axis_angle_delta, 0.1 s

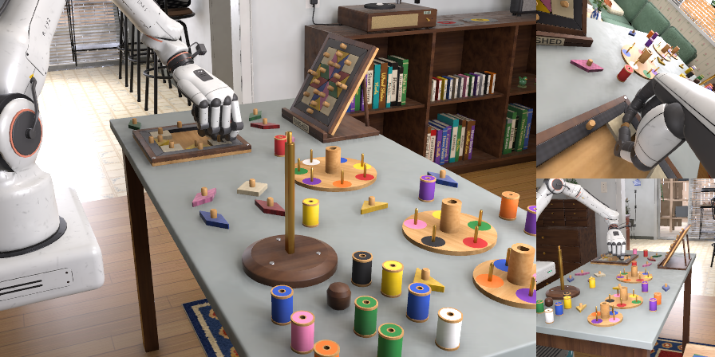R 542 335 776, 3 -4 -100, 47 -88 5, 0, tips 24 51 154, 26 79 157, 9 64 89, -14 61 79, -31 59 72. Base. Camera 75 -1003 1246, 38 85 -37, 91 -41 -1

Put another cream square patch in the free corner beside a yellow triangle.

position: 0.0 0.0 0.0; rotation: 0.53 -0.73 -0.42 0.1; gripper: 0.0; thumb: 0.0 -0.1 0.0; index: 0.0 -0.1 0.0; middle: 0.0 0.0 0.0; ring: 0.0 0.0 0.0; little: 0.1 0.0 0.0
base: 0.0 0.0 0.0
